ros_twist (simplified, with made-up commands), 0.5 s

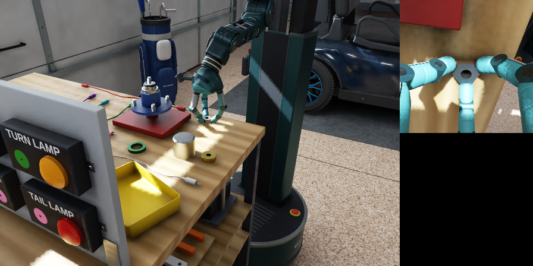R 366 42 855, 0 0 -100, -99 13 0, 28, tips 0 -23 152, 19 11 151, -19 11 152. Base. Camera 1040 665 1308, -63 -61 -49, -70 72 0

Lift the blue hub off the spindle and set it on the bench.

twist: {linear: {x: 0.001, y: -0.001, z: 0.027}, angular: {x: 0.00, y: 0.00, z: 0.00}}
gripper: {position: 0.052}
thumb: {thumb_x: 0.000, thumb_y: -0.023, thumb_z: 0.002}
index: {index_x: 0.021, index_y: 0.013, index_z: 0.002}
middle: {middle_x: -0.019, middle_y: 0.011, middle_z: 0.001}
cmd_vel: {linear: {x: 0.000, y: 0.000}, angular: {z: 0.000}}
